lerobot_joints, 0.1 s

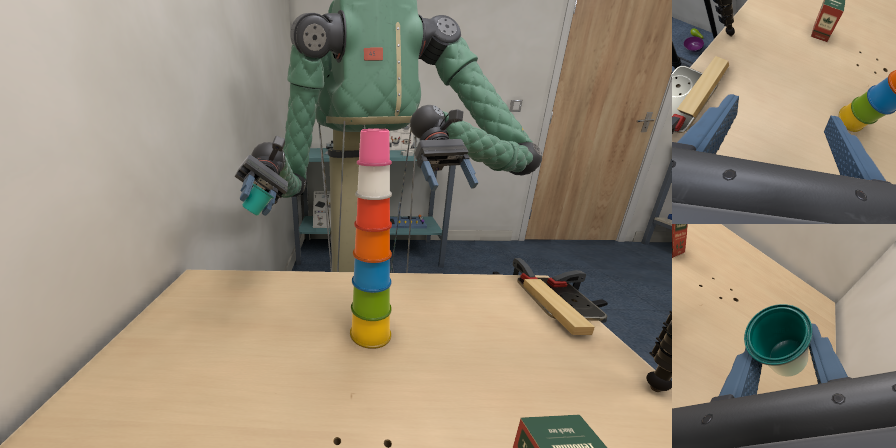R joints -13 8 19 125 14 -40 136, 645 -472 250, 94 -19 -27, 4 -75 66, 42. L joints 34 26 -65 123 -6 -88 -116, 669 -30 262, 79 -7 -61, -9 -100 0, 86. Torso joints 832. Camera 1274 -456 426, -91 22 -35, 24 97 -2
{"right_j1.pos": -13.1, "right_j2.pos": 8.4, "right_j3.pos": 19.1, "right_j4.pos": 125.2, "right_j5.pos": 13.8, "right_j6.pos": -40.2, "right_j7.pos": 136.3, "right_grip.pos": 38, "left_j1.pos": 33.8, "left_j2.pos": 25.5, "left_j3.pos": -64.8, "left_j4.pos": 122.5, "left_j5.pos": -5.6, "left_j6.pos": -88.0, "left_j7.pos": -116.2, "left_grip.pos": 78, "t1.pos": 831.6}

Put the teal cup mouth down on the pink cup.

{"right_j1.pos": -11.3, "right_j2.pos": 9.5, "right_j3.pos": 16.8, "right_j4.pos": 127.7, "right_j5.pos": 6.6, "right_j6.pos": -39.7, "right_j7.pos": 131.1, "right_grip.pos": 36, "left_j1.pos": 33.8, "left_j2.pos": 25.5, "left_j3.pos": -64.8, "left_j4.pos": 122.5, "left_j5.pos": -5.6, "left_j6.pos": -88.0, "left_j7.pos": -116.2, "left_grip.pos": 78, "t1.pos": 831.2}
